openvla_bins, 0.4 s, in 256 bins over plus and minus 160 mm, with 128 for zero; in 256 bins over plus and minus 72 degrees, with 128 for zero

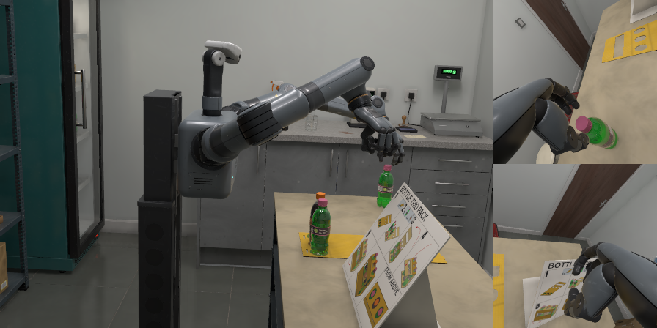R 359 -22 1528, -4 97 24, 69 20 -69, 12, tips 17 27 107, 26 66 109, 6 44 75, -13 40 67. L 549 -15 2165, -4 97 24, -63 -21 75, 46, tips 17 -16 123, 26 -78 125, 6 -78 124, -13 -40 67. Base. Camera 663, 4 -97 -24

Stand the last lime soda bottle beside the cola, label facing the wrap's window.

128 128 128 128 128 128 32 128 128 128 128 128 128 128 128 128 128 128 128 127 140 131 128 128 128 48 128 117 128 127 139 128 128 138 128 128 128 128 128 128 128
